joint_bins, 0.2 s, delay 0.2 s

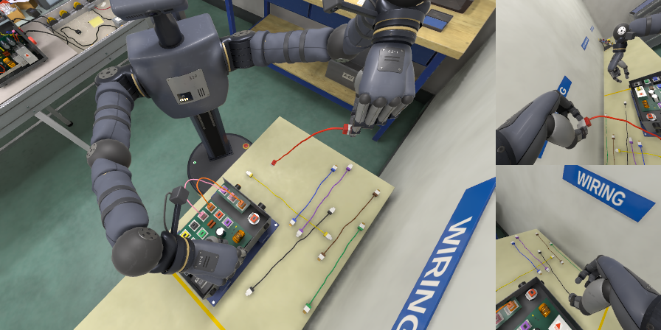R joints 100 3 -63 29 98 -83 -18, 681 1 310, -21 17 -96, 63 78 0, 11, tips 15 28 124, 15 66 125, 6 43 74, -10 40 66, -22 39 59. L joints 111 49 -56 72 93 -90 -3, 579 298 499, 22 -13 -97, -82 52 -25, 5, tips 16 -32 124, 16 -58 125, 6 -45 63, -10 -43 56, -22 -42 51. Torso joints 651. Base. Camera 762 62 862, -44 6 -90, 30 95 -8

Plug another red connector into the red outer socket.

128 128 128 127 128 128 128 30 128 128 128 128 128 128 128 128 128 128 128 128 128 128 128 140 106 126 108 120 127 136 0 128 128 128 128 128 128 128 128 128 128 128 128 128 128 128 128 128 128 128
